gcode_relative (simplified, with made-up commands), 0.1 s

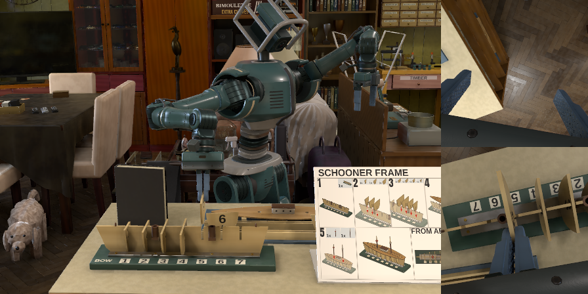R 329 -697 175, 21 -26 -94, -79 -61 0, 4. L 405 100 318, 0 0 -100, 0 100 0, 110. Base. Camera 1262 -1717 667, -63 74 -25, 76 65 -2

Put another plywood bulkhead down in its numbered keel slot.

T1 G91 G1 X-0.4 Y-0.4 Z-0.5 A0.0 B0.0 C0.0 S0.0
